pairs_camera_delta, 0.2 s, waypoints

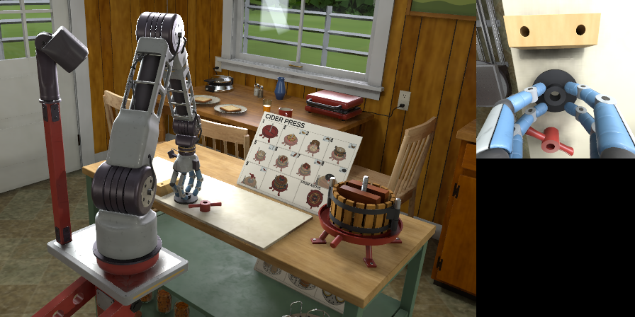R -181 119 1680, -4 93 37, 64 -26 72, 29, tips 18 -23 147, 18 22 146, -18 22 146, -18 -22 146. Base. Camera 759, 4 -93 -36

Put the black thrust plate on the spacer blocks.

position x=+0 y=+3 z=+2 rotation rx=+0.1 ry=+0.0 rz=+0.0 grip=-1 thumb thumb_x=+0 thumb_y=+0 thumb_z=+0 index index_x=+0 index_y=+0 index_z=+0 ring ring_x=+0 ring_y=+0 ring_z=+0 | base forward=+0 left=+0 turn_left=+0.0
